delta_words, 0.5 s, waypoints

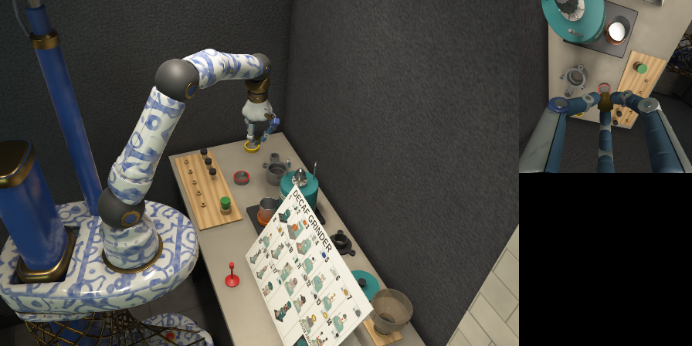R 10 893 1150, 1 100 0, -100 1 -10, 19, tips 0 -17 146, 15 8 146, -16 9 146. Base. Camera 1957, 1 67 74, 100 -2 0

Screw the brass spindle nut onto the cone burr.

R right 107 up 9 near 63 ccw 20 close 14t500514493i481489488m519490488 B500500500
